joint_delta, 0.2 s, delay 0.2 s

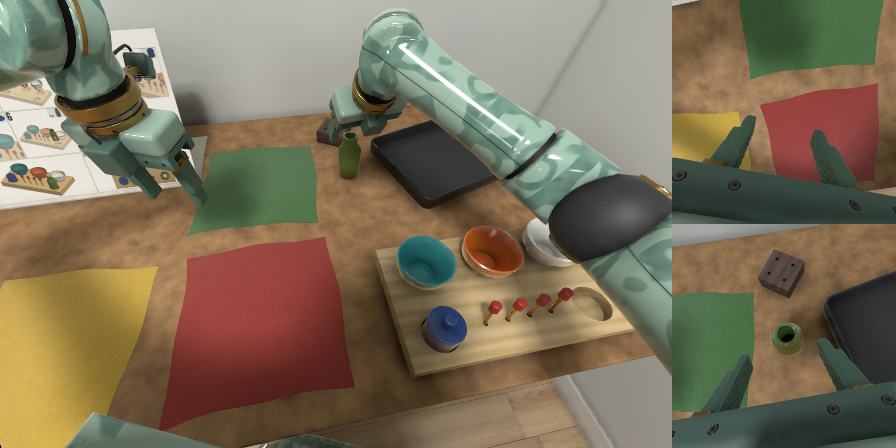R joints 91 -1 -64 68 78 -96 59, 667 74 136, 48 26 -84, 50 -87 2, 75. L joints 103 69 -72 129 142 -126 104, 421 292 166, 8 -1 -100, -1 -100 1, 64. Torso joints 216. Base. Head 11 51. Camera 196 15 442, 61 12 -78, 20 -98 0

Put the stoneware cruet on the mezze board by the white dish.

R486489495468473536471500 B500500500
